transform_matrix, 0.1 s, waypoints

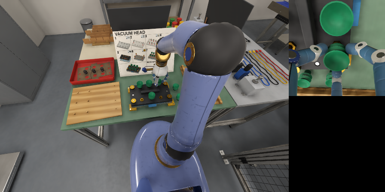R 450 -15 89, 1 0 -100, 86 -51 1, 35, tips 0 -25 147, 22 12 146, -23 13 146. Base. Head -9 57. Camera 9 141 635, 53 -8 -84, -15 -99 0
matrix: 0.514 0.858 0.007 0.450 0.858 -0.514 0.000 -0.015 0.004 0.006 -1.000 0.089; gripper: 0.035; thumb: 0.000 -0.025 0.147; index: 0.022 0.012 0.146; middle: -0.023 0.013 0.146
base: 0.000 0.000 0.000
head: -0.150 1.001

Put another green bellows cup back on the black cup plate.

matrix: 0.514 0.858 0.009 0.450 0.858 -0.514 0.000 -0.015 0.005 0.007 -1.000 0.086; gripper: 0.020; thumb: 0.000 -0.023 0.146; index: 0.017 0.010 0.145; middle: -0.019 0.011 0.145
head: -0.149 0.999
